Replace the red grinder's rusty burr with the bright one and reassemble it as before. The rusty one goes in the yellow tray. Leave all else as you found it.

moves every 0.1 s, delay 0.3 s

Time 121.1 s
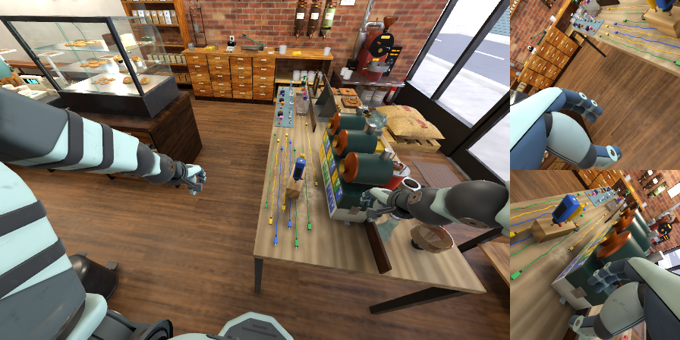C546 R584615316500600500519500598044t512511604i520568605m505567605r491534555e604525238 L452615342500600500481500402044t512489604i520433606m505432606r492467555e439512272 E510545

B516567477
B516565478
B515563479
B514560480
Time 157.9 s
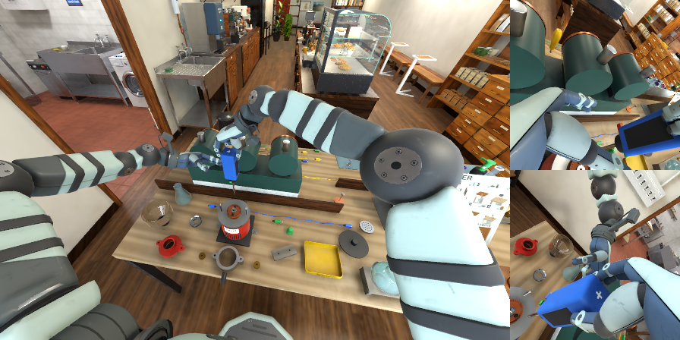C546 R481588350499600500404499527035t513515604i520563605m506564605r492532549e543537282 L464604356591521463475455414081t513511603i520413605m506410606r492467555e396552289 E510545

Li498498499m499517498
Li495498499m498542485
Li494498499m499546468
L501499498m501533463
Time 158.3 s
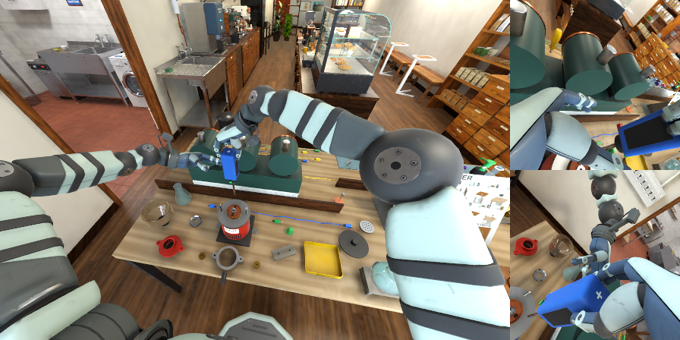C546 R481588350499600500404499527035t513515604i520563605m506564605r492532549e543537282 L464604356591521463475455414081t513511603i520413605m505412606r492467555e396552288 E510545

hold
hold
Lm500501494
Lm500500496
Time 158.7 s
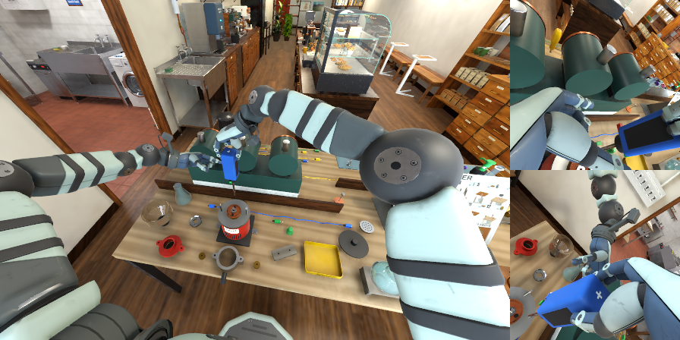C546 R481588350499600500404499527035t513515604i520563605m506564605r492532549e543537282 L464604356591521463475455414062t513511603i514411604m505462572r492467555e396552289 E510545

L504500497t500496501i499503501
L507501496t500495501i499505501
L515503493
L524506490t500494501i500504501m500500499
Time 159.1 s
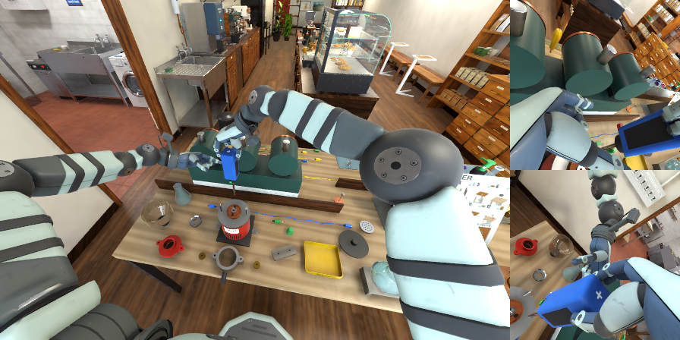C546 R481588350499600500404499527035t513515604i520563605m506564605r492532549e543537282 L464604356591521463475455414061t513511603i513411604m505463563r492467555e396552289 E510545

L529508488t500499500i500500501
L530509487t500501500
L525507489
L518504492m500500501
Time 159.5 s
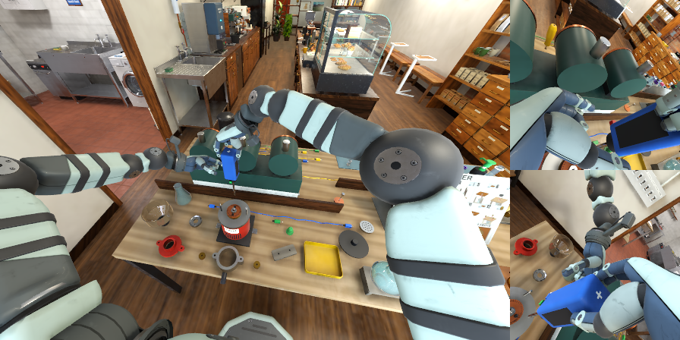C546 R481588350499600500404499527035t513515604i520563605m506564605r492532549e543537282 L471606354591520463475455414052t513504605i512416605m505463562r492467555e398552290 E510545

L510501495
L504500497
hold
hold
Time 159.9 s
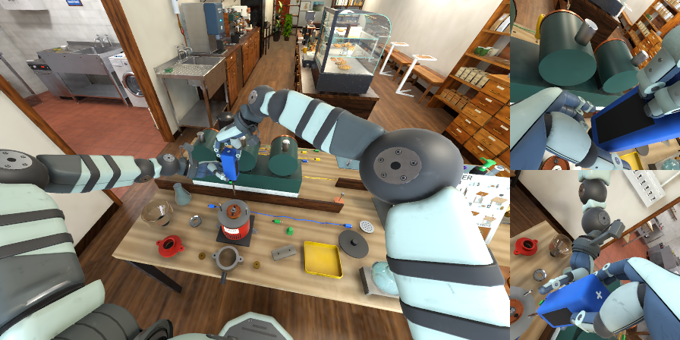C546 R481588350499600500404499527035t513515604i520563605m506564605r492532549e543537282 L480609350591520463475455414053t513506604i512418606m505463562r492467555e401551292 E510545

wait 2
L500499498t500497500
Lt500494500i500502499
Lt500491500i500506499
Lt500490500i500508499
Lt499489500
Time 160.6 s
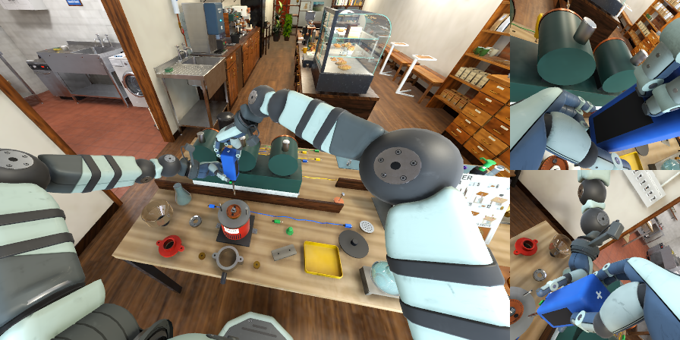C546 R481588350499600500404499527035t513515604i520563605m506564605r492532549e543537282 L480610350591520463475455414051t513504605i512418606m505463563r492467555e401551292 E510545

Lt500489500i500505499
Lt500498500i500503500m500500499
Lt501492500i501512501m500500497r500499499
Lt501484499i501520499r500500497
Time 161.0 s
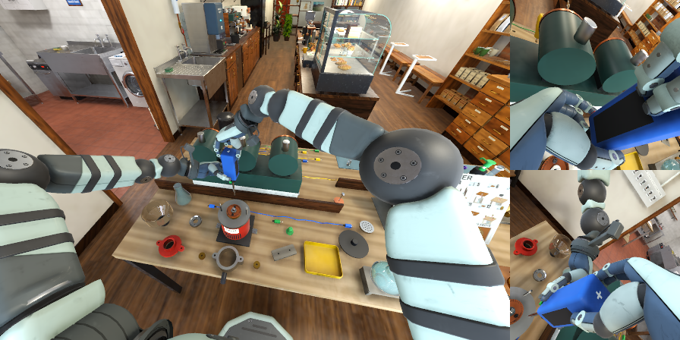C546 R481588350499600500404499527035t513515604i520563605m506564605r492532549e543537282 L480609350591520463475455414037t513494605i513425605m505463563r492467555e401551292 E510545

Lt501482498i501520498m500500497
Lt501479496i502520496m500500497r500500498
Lt502477495r500500498
Lm500500497r500500498
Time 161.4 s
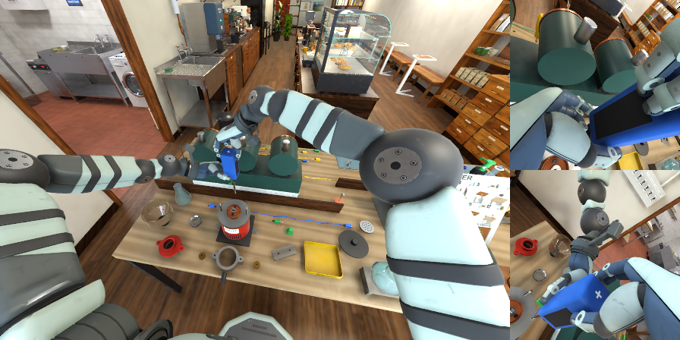C546 R481588350499600500404499527035t513515604i520563605m506564605r492532549e543537282 L480610350591520463475455414029t512489605i513433606m505463560r492466553e401551292 E510545

Li501519496r500500498
Lt503479496m500500498r500500498
Lm500500498r500500498
hold
Lt504479496m500500498r500499499
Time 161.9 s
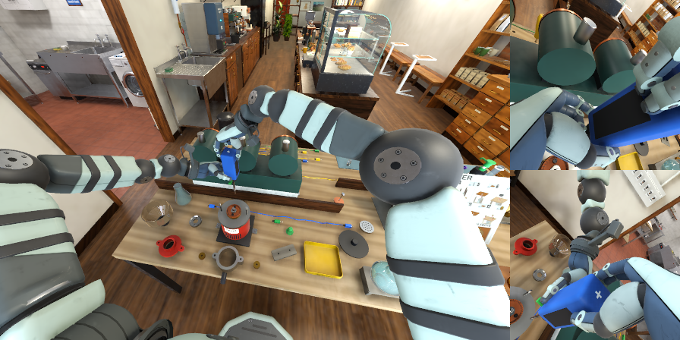C546 R481588350499600500404499527035t513515604i520564605m506564605r492532549e543537282 L480609350591521463475456414027t511488604i513433605m505463556r492466550e401551292 E510545

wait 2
Lt502489499i501510499
Lt499500500i500500501m500500501r500501500
Lt500501500i500499500
hold
Lt500500499i500500499
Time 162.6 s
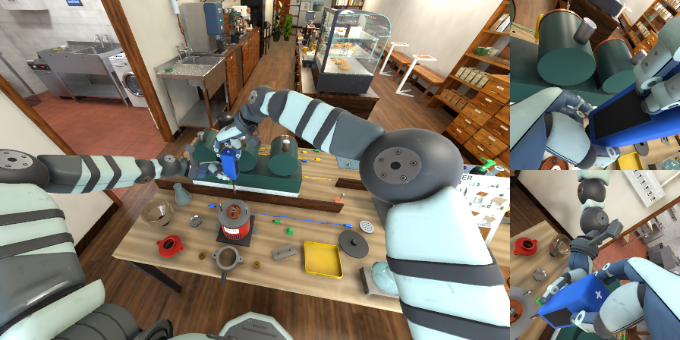C546 R481588350499600500404499527035t513515604i520564605m506564605r492532549e543537282 L480609350591521464475456414028t512489604i513433605m505463553r492465548e401551292 E510545

Lt500501500i500499500
Lt500504500i500495500r500500501
Lt501508500i500492500m500500504r500500504
Lt501509500i500490500m500500505r500500504
Lt501508500i500492500m500500505r500500504
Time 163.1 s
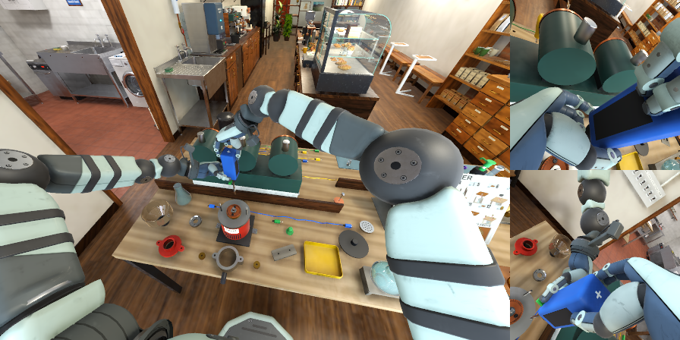C546 R481588350499600500404499527035t513515604i520563605m506564605r492532549e543537282 L480610350591520463475455414032t511492604i513431605m505463554r492466548e401551292 E510545

Lm500500504r500500504
Lm500500503
hold
Lm500500501
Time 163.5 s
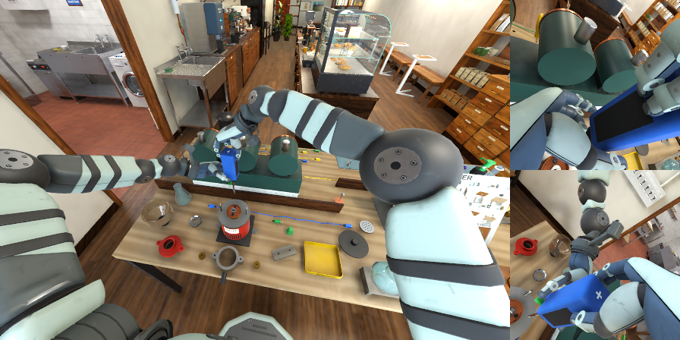C546 R481588350499600500404499527035t513515604i520563605m506564605r492532549e543537282 L480609350591520463475455414048t512501604i513420605m505463559r492467553e401551292 E510545

L498498499
L494498500
L486496503
L478494507
L471497506502499501500
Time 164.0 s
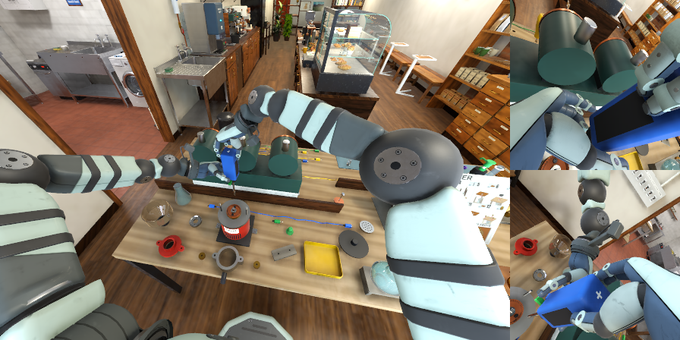C546 R481588350499600500404499527035t513515604i520563605m506564605r492532549e543537282 L480609350591520463475455414049t512503604i513419605m505463562r492467555e401551292 E510545

L467505502505498503500
R501499495 L468515495509497504500
R500501491 L472522488513495506500
R499504484 L477528483515494507500
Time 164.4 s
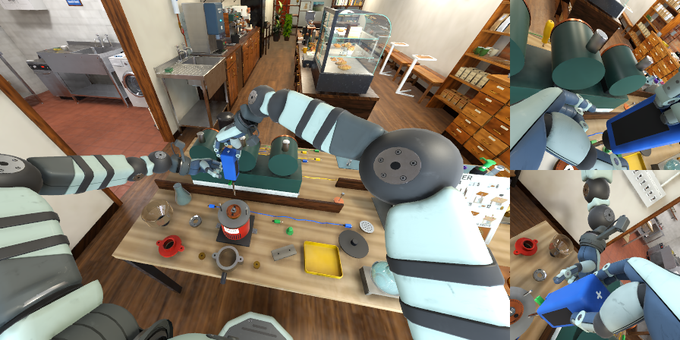C546 R481588350499600500404499527035t513515604i520563605m506564605r492532549e543537282 L471608353591521464476456413049t512503604i513419605m505463562r492467555e398552290 E510545

R497508475 L479530481515494507500
R496514472500500500500 L479531481515495507500
R497521477e506499500 L479531482515495507500
R498523485 L480530483514495507500
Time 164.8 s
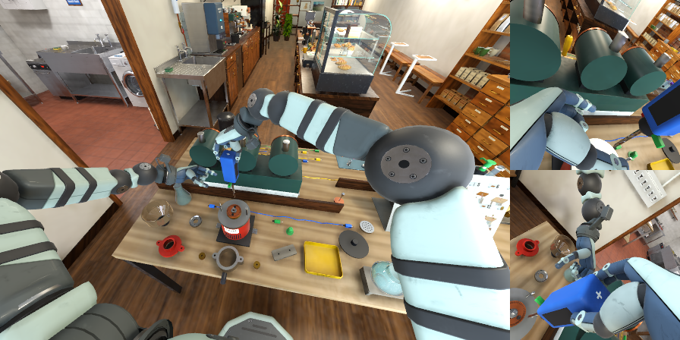C546 R480589347499600500404499527035t513515604i520563605m506564605r492532549e545535281 L459617350591533475485470406049t512503604i513419605m505463562r492467555e392553284 E510545

R500518494 L482526485513495506500
R501510498 L487519488510496504500
L492512491506498503500
L497505495503499502500
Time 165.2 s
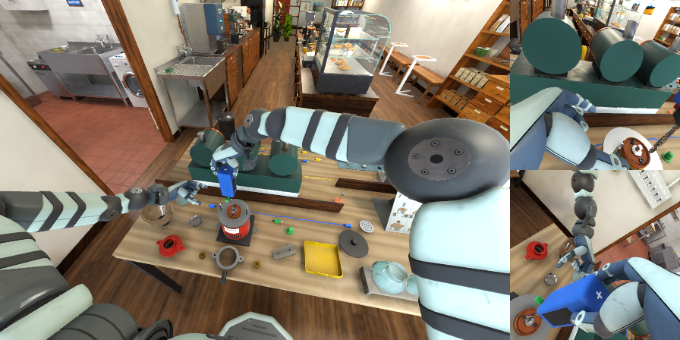C546 R478597339499600500404499527035t513515604i520563605m506564605r492532549e548532280 L450631345589545490494489401049t512503604i513419605m505463562r492467555e387558280 E510545

L499501497
hold
L501499498
hold
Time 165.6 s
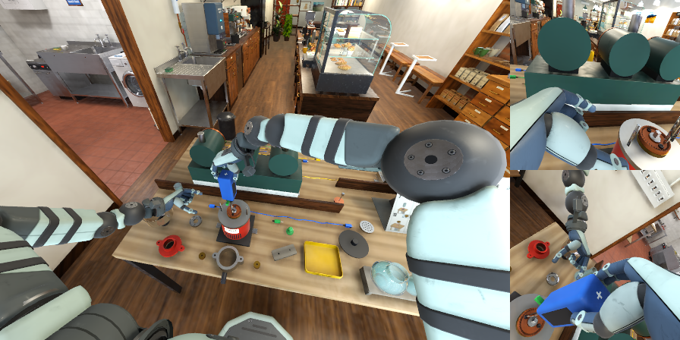C546 R478600339499600500404499527035t513515604i520563605m506564605r492532549e548533280 L445637342587550499499499400049t512503604i513419605m505463562r492467555e384562277 E510545

hold
hold
R501500497
R501504497
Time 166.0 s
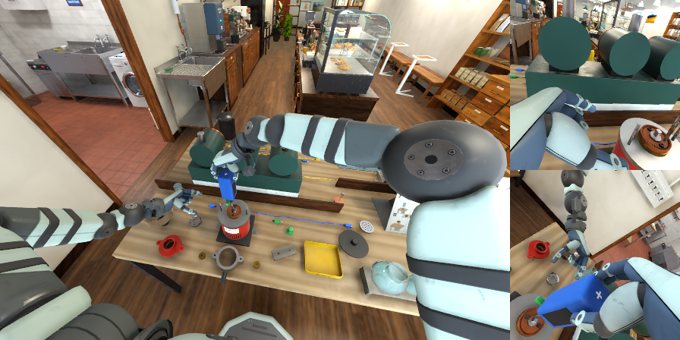C546 R478600339499600500404499527035t513515604i520563605m506564605r492532549e548533280 L445638342587550499499500400049t512503604i513419605m505463562r492467555e384563277 E510545

R501507497
R501508498
R501507499
R501507498
